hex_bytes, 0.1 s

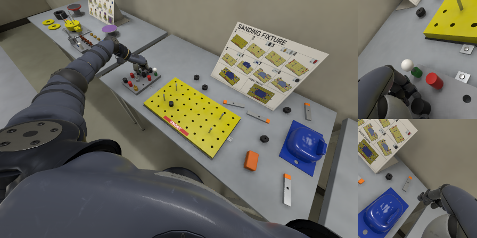R 549 261 58, 0 100 0, 43 0 90, 96, tips 15 -12 123, 21 106 124, 4 106 125, -13 107 122, -28 104 102. L -224 542 626, 0 100 0, -94 0 -33, 14, tips 15 -27 123, 16 -67 125, 6 -43 74, -10 -40 66, -22 -39 59. Base. Head 21 61. Camera 580, 0 88 48, 100 0 0

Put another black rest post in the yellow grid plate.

800800800800800800000800800800800800800800800800800800800800800800800800800800800800E238008008007F980C80B800800800800800800800800800800800800800800
